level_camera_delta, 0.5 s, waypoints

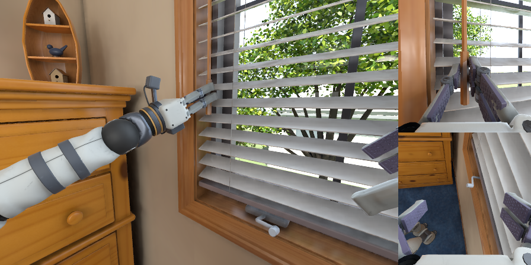R 206 90 199, -38 73 57, 75 -12 65, 120. L 18 -25 459, 74 -39 56, 60 0 -80, 16. Camera 1220, 0 17 99, 100 0 0

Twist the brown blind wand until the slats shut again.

R500500500 L503501498500458499495
